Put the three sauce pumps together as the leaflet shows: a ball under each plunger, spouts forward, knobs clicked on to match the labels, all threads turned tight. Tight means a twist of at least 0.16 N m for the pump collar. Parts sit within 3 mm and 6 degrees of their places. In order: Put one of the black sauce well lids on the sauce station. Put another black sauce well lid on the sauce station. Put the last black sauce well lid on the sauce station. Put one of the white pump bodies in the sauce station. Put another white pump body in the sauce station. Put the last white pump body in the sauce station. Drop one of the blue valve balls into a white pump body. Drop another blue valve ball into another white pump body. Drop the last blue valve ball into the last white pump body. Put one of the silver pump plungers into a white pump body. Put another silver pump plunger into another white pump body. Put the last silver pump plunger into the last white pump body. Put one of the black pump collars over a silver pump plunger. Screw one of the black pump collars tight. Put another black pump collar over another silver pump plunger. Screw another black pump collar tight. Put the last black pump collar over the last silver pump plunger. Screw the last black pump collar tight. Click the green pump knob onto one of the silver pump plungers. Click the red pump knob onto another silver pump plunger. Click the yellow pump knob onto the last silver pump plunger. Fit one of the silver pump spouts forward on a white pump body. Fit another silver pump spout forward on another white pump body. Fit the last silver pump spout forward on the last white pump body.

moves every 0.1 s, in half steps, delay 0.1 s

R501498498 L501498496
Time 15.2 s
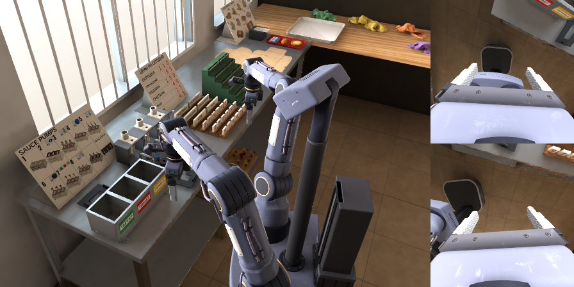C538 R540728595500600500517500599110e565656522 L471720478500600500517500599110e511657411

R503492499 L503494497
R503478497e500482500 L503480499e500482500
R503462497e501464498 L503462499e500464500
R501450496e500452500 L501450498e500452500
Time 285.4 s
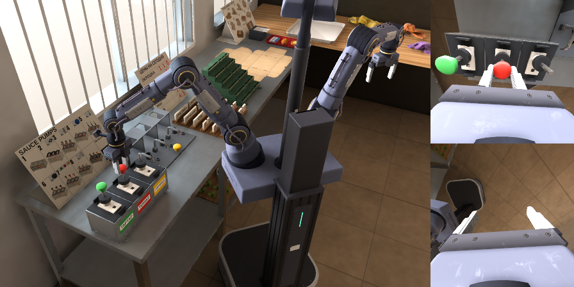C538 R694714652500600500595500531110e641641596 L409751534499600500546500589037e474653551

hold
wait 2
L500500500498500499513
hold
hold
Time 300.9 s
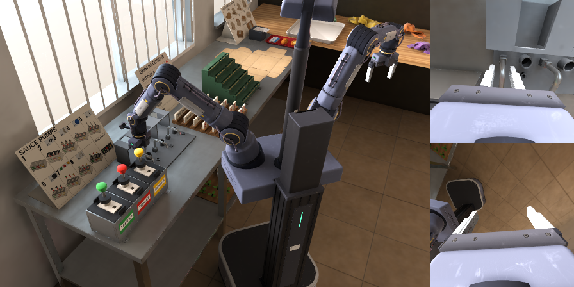C538 R694714652500600500595500531110e641642596 L414788597495600502546500589032e456668567

hold
hold
hold
hold
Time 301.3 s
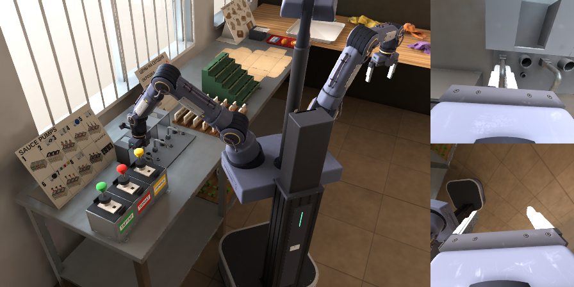C538 R694714652500600500595500531110e641642596 L414788597495600502546500589011e456668567

hold
L501482498
L501460498
L503430499
L503408499
L503390499
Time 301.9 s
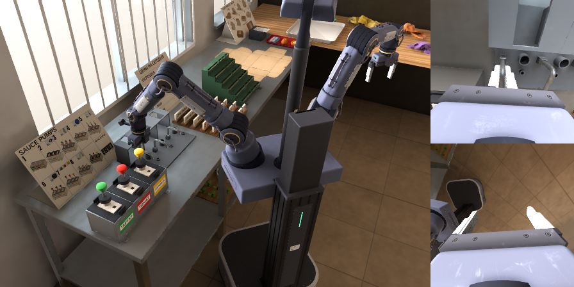C538 R694714652500600500595500531110e641642596 L414779597495600502546500589011e462661565

L501386496
L500388481
L498392463499500497500
L496410439499500496500
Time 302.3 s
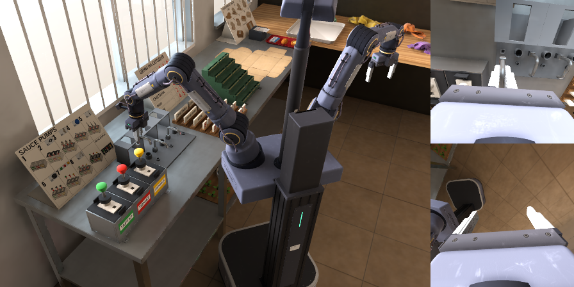C538 R694714652500600500595500531110e641642596 L414758596494600502546500589011e471654562

L492424419499500496500
L492440400499500496500
L492454394499500496500
L492462389500502494500
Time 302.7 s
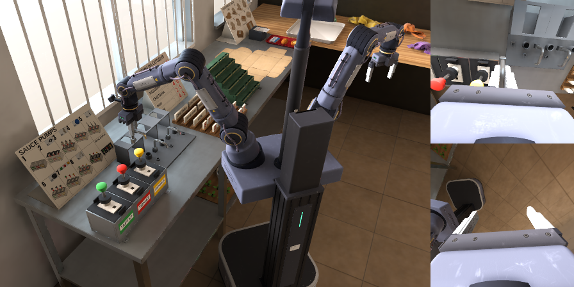C538 R694714652500600500595500531110e641642596 L412741578498600502546499589011e482648556

L490466387
L490468387499500496500
L492468389499500496500
L492468389
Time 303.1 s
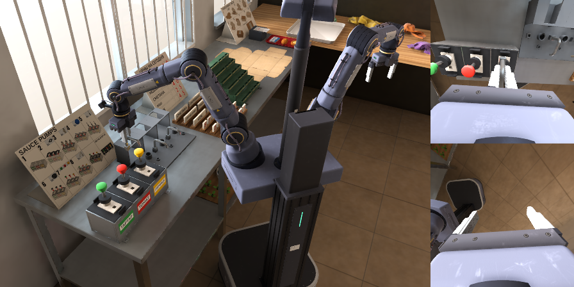C538 R694714652500600500595500531110e641642596 L410735558500600502546498589011e483648555

L490470387499500496500e484512480
L490470389499500496500
L490470387499500496500
L492472389499502496500
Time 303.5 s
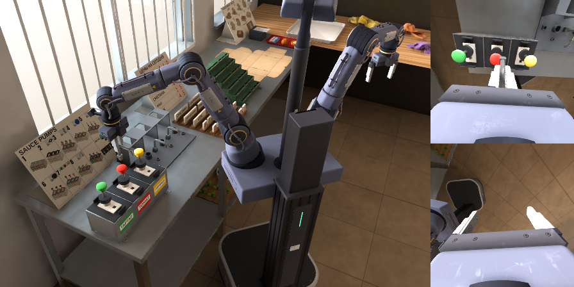C538 R694714652500600500595500531110e641642596 L408729535504600503547496588011e480650551

L490480387499502496500
L490500387499502496500
L492528396499500496500
L496564427499500496500
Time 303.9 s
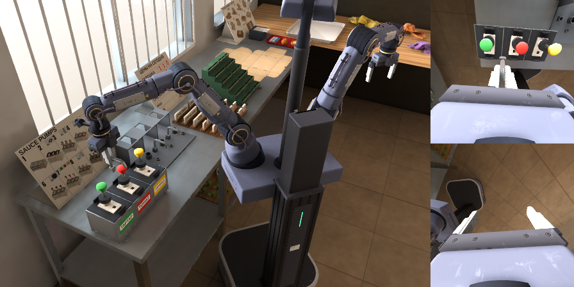C538 R694714652500600500595500531110e641642596 L406725513507600503548494588011e472656545

L497594459
L500610483
L499608496
L500588500
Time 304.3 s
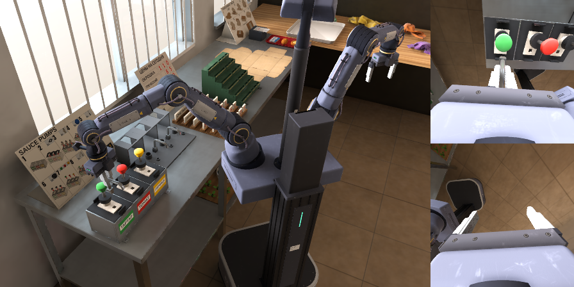C538 R694714652500600500595500531110e641642596 L405742502509600503548493588011e465665539

L501564503
L502534501
hold
hold
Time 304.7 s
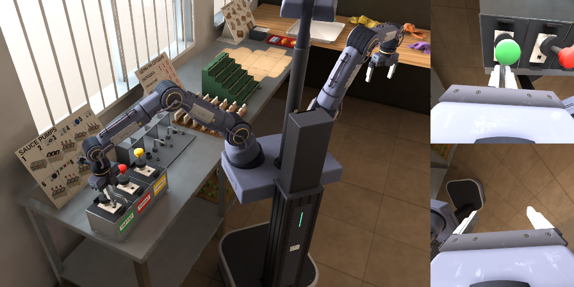C538 R694714652500600500595500531110e641642596 L405757502509600503548493588011e462668538

hold
hold
L499506502
L499512502
L499510502
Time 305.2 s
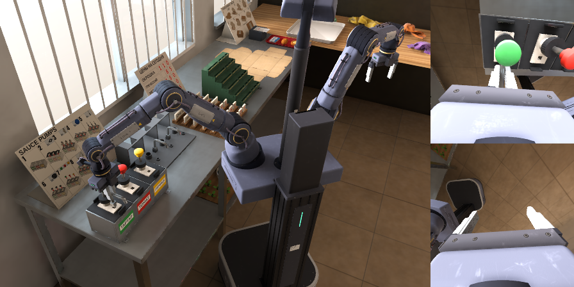C538 R694714652500600500595500531110e641642596 L405758502509600502548494588011e461668538

L498504499
L496502499
L494502498
L500504500498502506500
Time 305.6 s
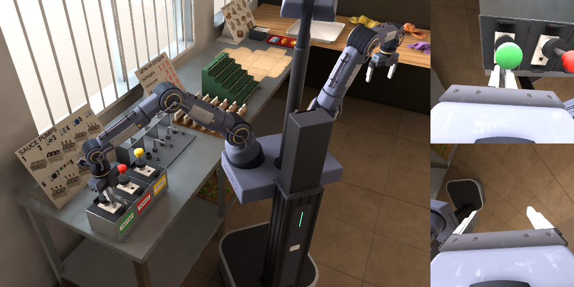C538 R694714652500600500595500531110e641642596 L404759502509600503548493588011e460670537

L506506502496502511500
L510506501495500513500
L510506501495500513500
L508508503497498508500
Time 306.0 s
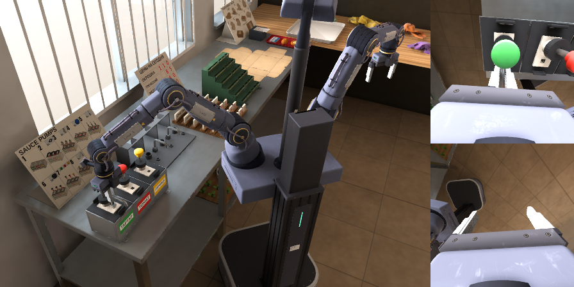C538 R694714652500600500595500531110e641642596 L405760502502600500548499588011e463667538

L503510503499494502500
L501506503
hold
hold
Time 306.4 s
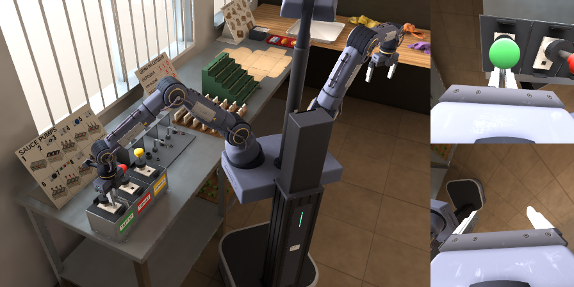C538 R694714652500600500595500531110e641642596 L406762502499600499546501589011e464665539

hold
hold
L501500503
hold
hold
hold
L501502503500500500517
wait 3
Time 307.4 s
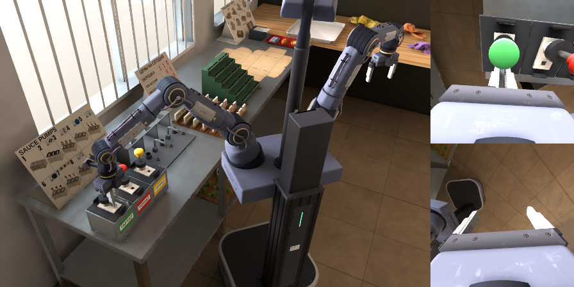C538 R694714652500600500595500531110e641642596 L406762503499600499546501589018e464665539

hold
L501498498
L501486498
L500464500
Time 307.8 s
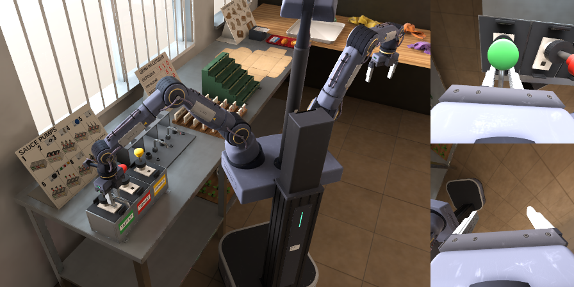C538 R694714652500600500595500531110e641642596 L406762503499600499546501589028e464665539

L502436507
L504412518
L509412541502500501500
L514428570
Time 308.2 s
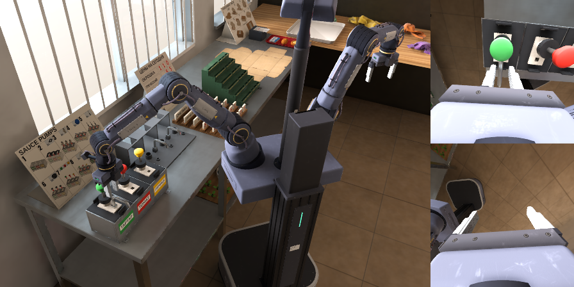C538 R694714652500600500595500531110e641642596 L406751504499600499546501589028e467661542

L518452595502500501504
L520476606
L521494611
L520504613502500501500
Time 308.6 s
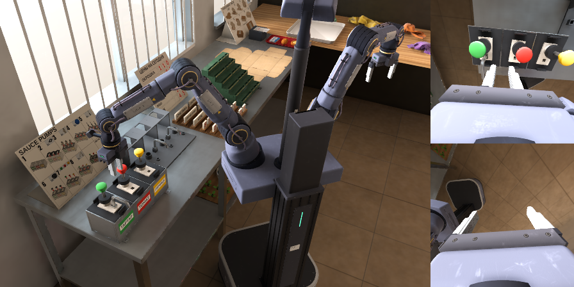C538 R694714652500600500595500531110e641642596 L409740521498600500546501589028e477652549

L520508613
L520508613
L521508611501500503500
L520508613
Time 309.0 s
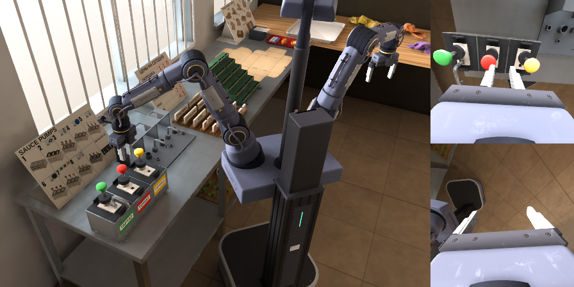C538 R694714652500600500595500531110e641642596 L413742544498600501546500589032e483647554

L520508608
L520508613
L520508608502500501500
L520508608
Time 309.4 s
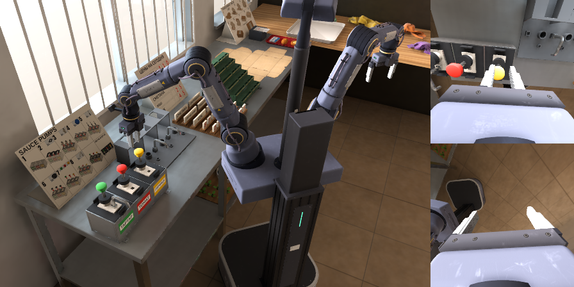C538 R694714652500600500595500531110e641642596 L418743568497600501546501589032e486646556

L519508610502500501500
L521508611e477510507
L521510611502500501500
L520510608
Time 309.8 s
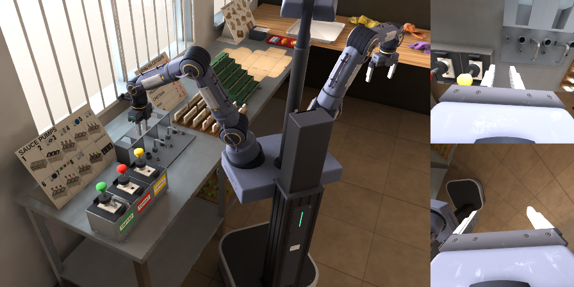C538 R694714652500600500595500531110e641642596 L422745591496600501546500589032e483647557

L520518608502500501500
L520532602501500503500
L517552593
L512572576
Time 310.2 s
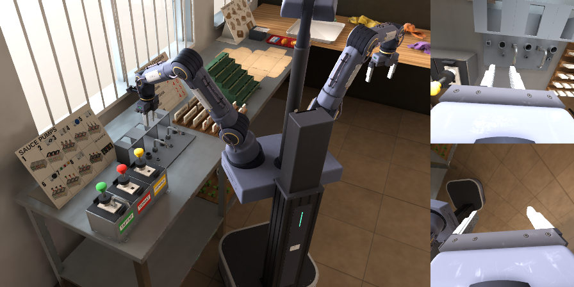C538 R694714652500600500595500531110e641642596 L426749613495600502546501589032e475651563

L508590549502500501500
L505604523
L502594505e455542525
L501576498
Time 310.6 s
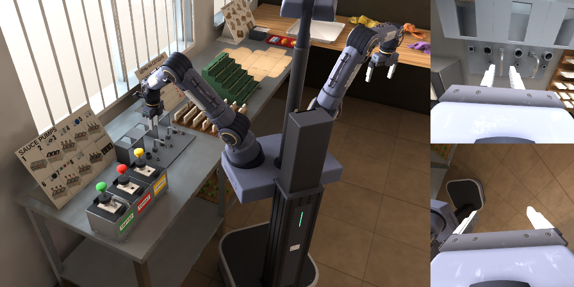C538 R694714652500600500595500531110e641642596 L428767625495600502546501589032e465660572

L501548498
L501520498
hold
L501498496
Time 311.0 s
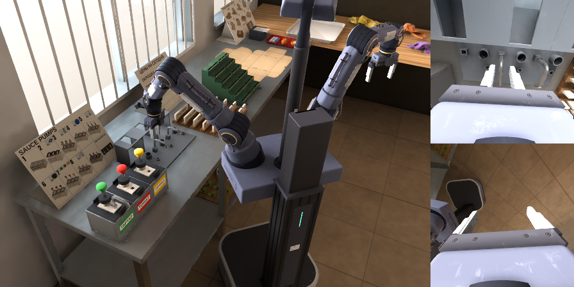C538 R694714652500600500595500531110e641641596 L428779625495600502546500589032e460665575

hold
L499508496
L499526496
L499542496
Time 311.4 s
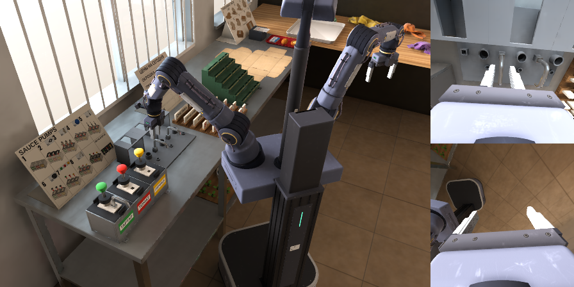C538 R694714652500600500595500531110e641641596 L428779624495600503546500589032e460665575

L499548497
L498538499
hold
L501502498500500500500
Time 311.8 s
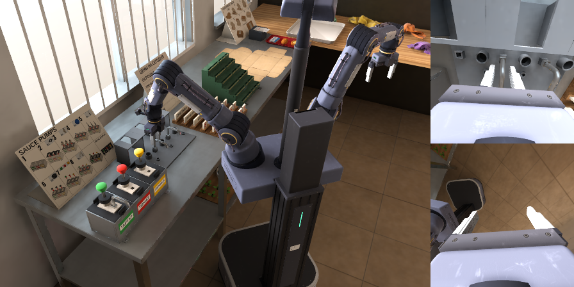C538 R694714652500600500595500531110e641641596 L428788624495600502546500589032e456670578

L501498498
L501498498500500500468
hold
hold
hold
